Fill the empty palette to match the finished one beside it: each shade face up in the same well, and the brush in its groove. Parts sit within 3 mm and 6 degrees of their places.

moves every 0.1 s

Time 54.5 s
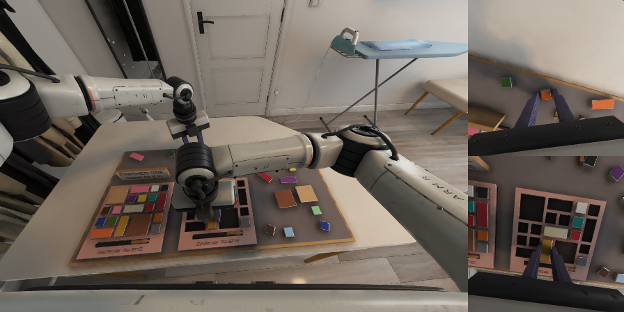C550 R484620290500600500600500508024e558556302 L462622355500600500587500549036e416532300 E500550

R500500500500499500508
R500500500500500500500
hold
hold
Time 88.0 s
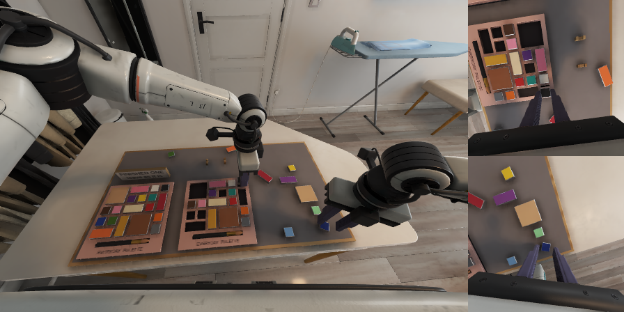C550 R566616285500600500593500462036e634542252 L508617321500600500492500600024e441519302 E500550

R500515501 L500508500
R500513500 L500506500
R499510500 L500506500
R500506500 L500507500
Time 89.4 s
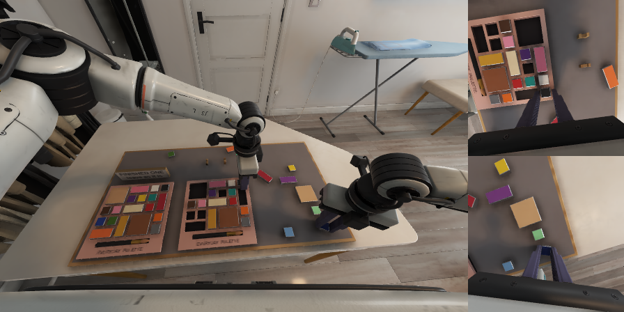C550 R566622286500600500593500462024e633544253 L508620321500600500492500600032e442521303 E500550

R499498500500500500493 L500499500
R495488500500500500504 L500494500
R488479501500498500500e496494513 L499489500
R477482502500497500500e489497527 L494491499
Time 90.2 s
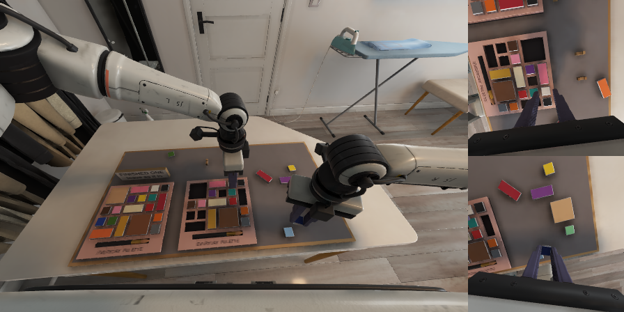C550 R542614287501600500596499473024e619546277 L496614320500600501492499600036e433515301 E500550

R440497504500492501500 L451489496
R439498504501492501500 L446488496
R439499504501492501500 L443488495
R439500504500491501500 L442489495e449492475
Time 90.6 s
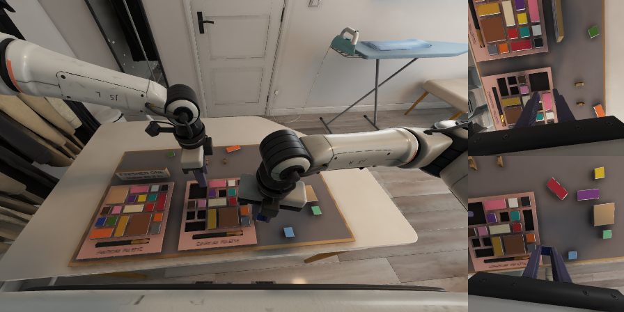C550 R516613289501600500599499485024e593550296 L472609318501600501492499600036e411511294 E500550

R439501505500491501500 L442490495e453494472
R439502505501492501500 L442491495e455498469
R439502505501492501500 L442492495e453508466
R442503505500492501500 L442493495e456515464
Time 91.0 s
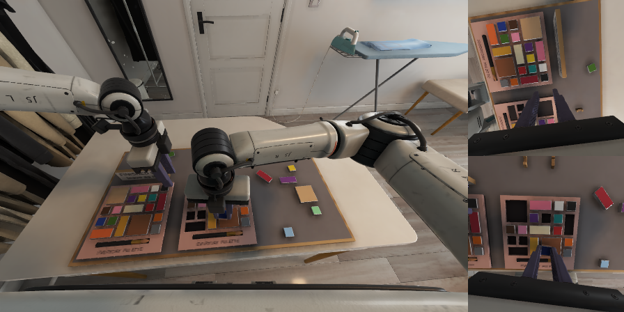C550 R489614291501600499600499498024e566550303 L447605316501600501492499600036e389511280 E500550

R445504505500492501500 L443494495e461516462
R453504504501493502500 L445496496e465522462
R462503504501494502500 L448496496e471520463
R474502503501496501500 L455498496e480514469
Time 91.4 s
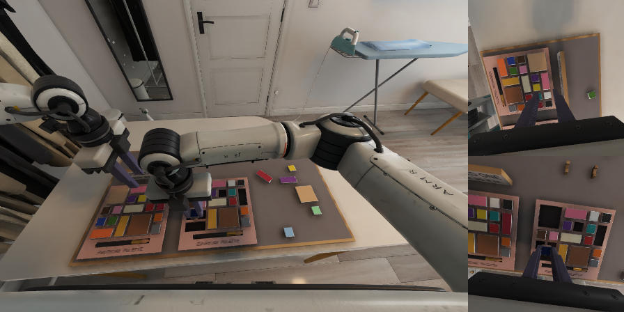C550 R470615292500600500600500507024e546550302 L424603313501600501492499600036e373520262 E500550

R484502502 L464499498
R492501501500499501500 L474499499
L484499499
L492500499
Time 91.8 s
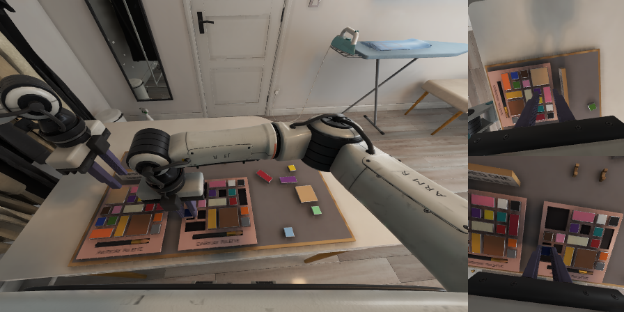C550 R467615292500600500600500509024e542550301 L414603313500600501492500600036e368523254 E500550

hold
hold
hold
hold
R500504501
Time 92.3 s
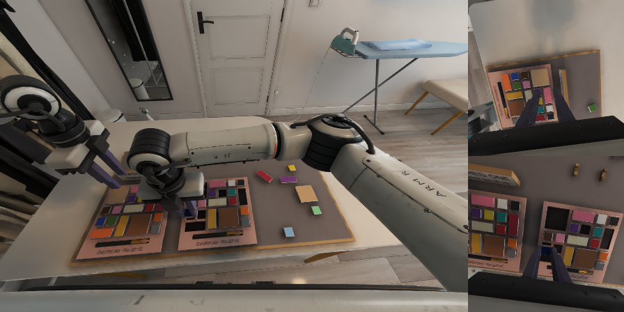C550 R467616292500600500600500509024e542550301 L413603313500600500492500600036e368524253 E500550

R500507501
R500507501
R500506501
R500507500
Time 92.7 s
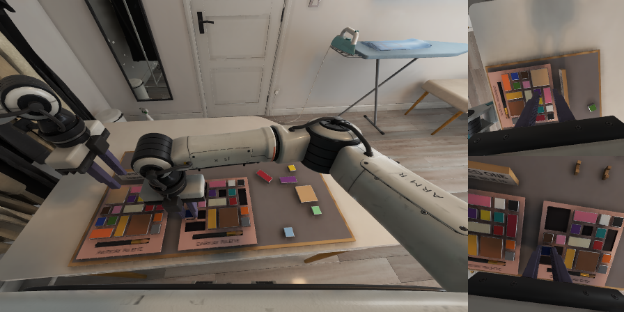C550 R467619293500600500600500509024e542551300 L413603313500600500492500600036e368524253 E500550

R500507500
R500504500
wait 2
R500500500500500500510
R500500500500500500508
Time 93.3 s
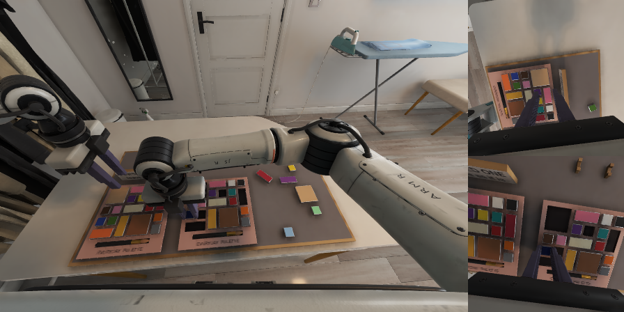C550 R467620293500600500600500509024e542552300 L413603313500600500492500600036e368524253 E500550

hold
hold
hold
hold
R500497500
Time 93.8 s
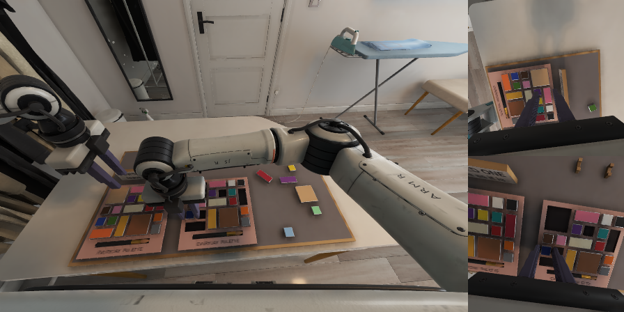C550 R467620293500600500600500509032e542552300 L413603313500600500492500600036e368524253 E500550

R500492500
R503486501500499500500
R507483504500498500500
R515485509500495500504
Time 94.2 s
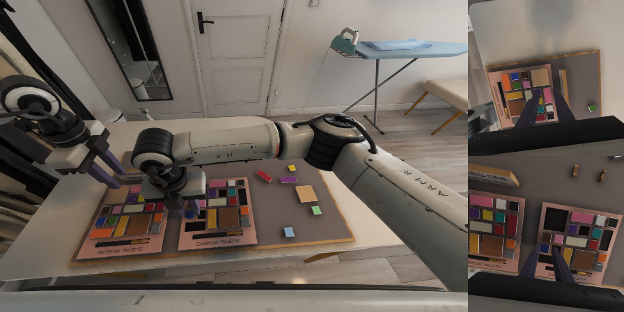C550 R468615294500600500600500510032e544549301 L413603313500600500492500600036e368524253 E500550

R523491514500491500500
R532495519500488499500
R540495524500486499500
R546496527500484500500
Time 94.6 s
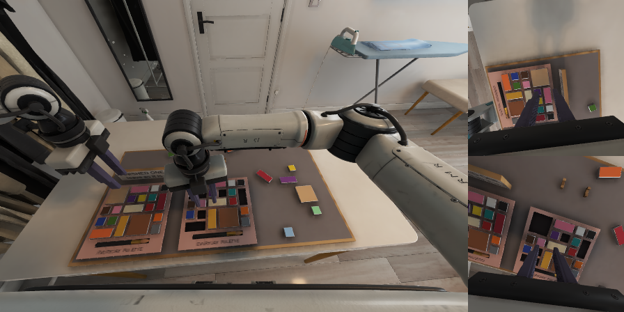C550 R482611302500600500596500527036e557547304 L413603313500600500492500600036e368524253 E500550

R549498529500483500500
R550499529500483499500
R550500529500482499500
R550502529500482499500
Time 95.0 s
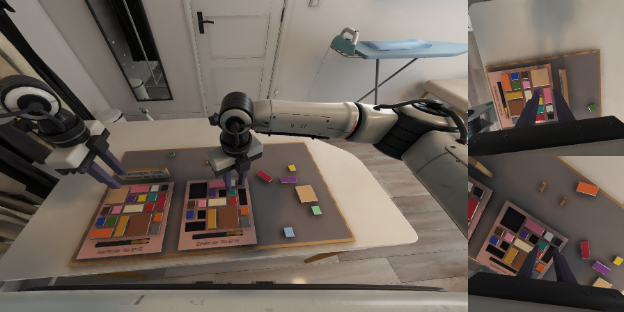C550 R504611314500600500586500551036e578545302 L413603313500600500492500600036e368524253 E500550

R548504528500483499500
R542505525500485500500
R535505521500487500500
R527504516500490499500
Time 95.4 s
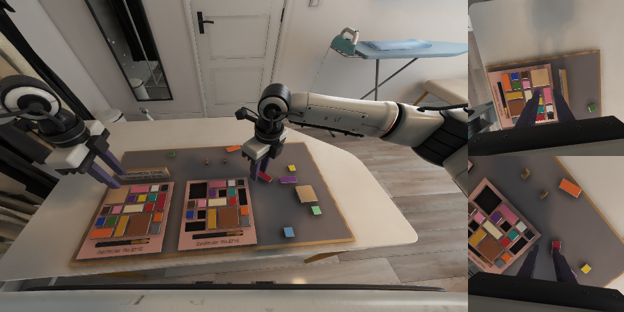C550 R522613325499600500572501570036e592544297 L413603313500600500492500600036e368524253 E500550

R518504511500494499500
R510503506501497499500
hold
R501500500500500500500
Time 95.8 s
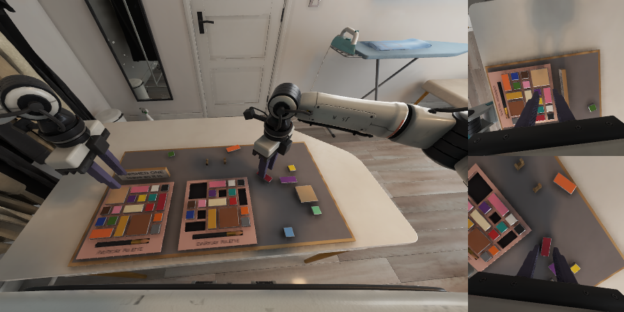C550 R527614329500600500567500574036e595544296 L413603313500600500492500600036e368524253 E500550

R500500500
R500500500500500500500
hold
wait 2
R500506500
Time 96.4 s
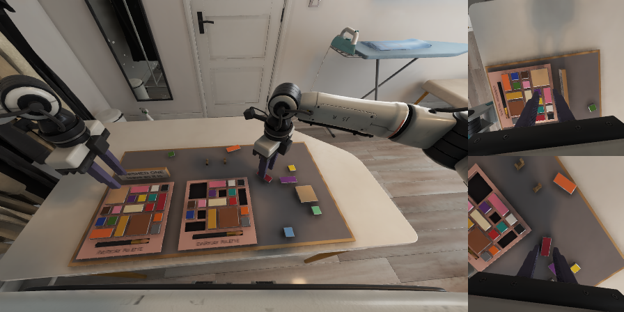C550 R528614328500600500567500574036e595544296 L413603313500600500492500600036e368524253 E500550

R500513500
R500515499
R500513499
R500509500
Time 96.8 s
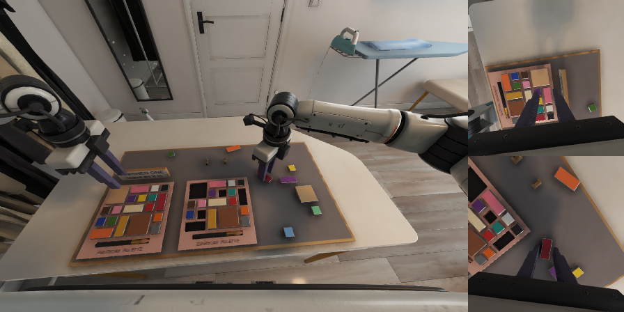C550 R528620328500600500567500574036e595547296 L413603313500600500492500600036e368524253 E500550

R500505501
R500502500
hold
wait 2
R500500500500500500482
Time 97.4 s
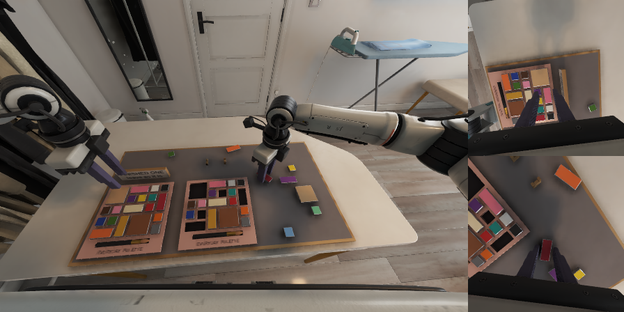C550 R527621328500600500567500574036e595548295 L413603313500600500492500600036e368524253 E500550

hold
hold
hold
hold
hold
